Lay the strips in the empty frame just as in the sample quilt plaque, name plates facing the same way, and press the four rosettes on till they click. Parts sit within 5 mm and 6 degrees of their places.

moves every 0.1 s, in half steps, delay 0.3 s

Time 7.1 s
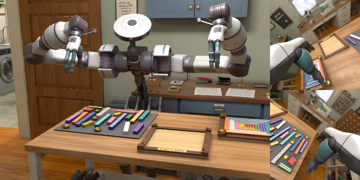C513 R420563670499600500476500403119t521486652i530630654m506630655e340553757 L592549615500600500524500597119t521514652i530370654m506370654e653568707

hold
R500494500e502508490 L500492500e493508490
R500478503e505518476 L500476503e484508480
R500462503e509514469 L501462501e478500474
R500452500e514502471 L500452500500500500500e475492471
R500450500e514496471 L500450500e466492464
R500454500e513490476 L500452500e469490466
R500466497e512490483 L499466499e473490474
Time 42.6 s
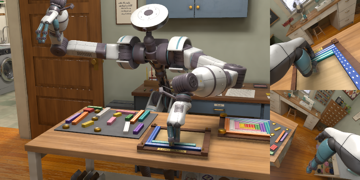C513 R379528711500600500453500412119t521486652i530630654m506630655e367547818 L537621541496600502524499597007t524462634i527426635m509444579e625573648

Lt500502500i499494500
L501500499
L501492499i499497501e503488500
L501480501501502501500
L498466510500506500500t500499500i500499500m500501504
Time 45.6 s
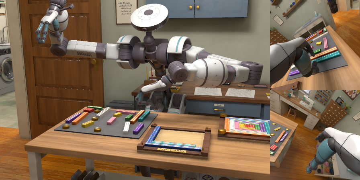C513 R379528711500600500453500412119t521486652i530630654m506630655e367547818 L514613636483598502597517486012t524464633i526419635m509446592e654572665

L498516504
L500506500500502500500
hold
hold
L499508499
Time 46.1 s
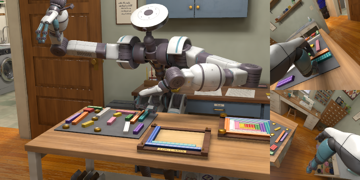C513 R379528711500600500453500412119t521486652i530630654m506630655e367547818 L512619643482598505595519475012t524464633i526419635m509446592e653576664

L497516497
L499518499
L500516500
L500512500
L500508500
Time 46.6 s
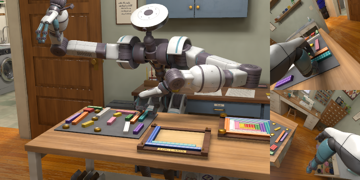C513 R379528711500600500453500412119t521486652i530630654m506630655e367547818 L512622643482598505595519475012t524464633i526419635m509446592e652576664

L503504500499500493500
L506502497498500486500i500501501
L506502497495500480500t500496500i500504501
L506500497492500477500
Li500504500
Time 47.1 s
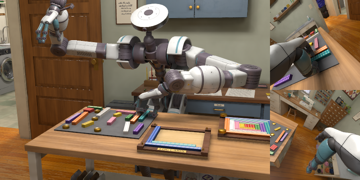C513 R379528711500600500453500412119t521486652i530630654m506630655e367547818 L512623643484599504595516475011t524464633i526419634m509446592e652577664

L501502499499500493500t500498500i500504500
Lt500498500
L500500500t500499499i500503499
Lt501492495i502509495m500500497
Lt502485492i503515491m500501496
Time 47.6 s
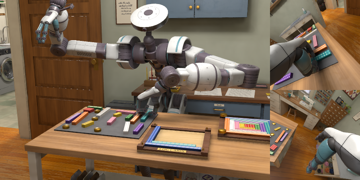C513 R379528711500600500453500412119t521486652i530630654m506630655e367547818 L514623642496600501597504474006t524461633i526424635m509446592e648576661

Li503515492
Lt502484493i503516492m500500496
Li503515493m500500496
Lt502485493m500500496
Lt501486494i502513493m500500496
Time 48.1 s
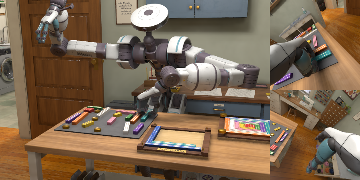C513 R379528711500600500453500412119t521486652i530630654m506630655e367547818 L514623642497600501597504474005t524461633i527424635m509447589e648576661

L500498500t501487494m500500496
L500494500t501488495i502512494m500500496
L500486500m500499497
L500478500i502511495m500499498
L500466497t502489495m500498498
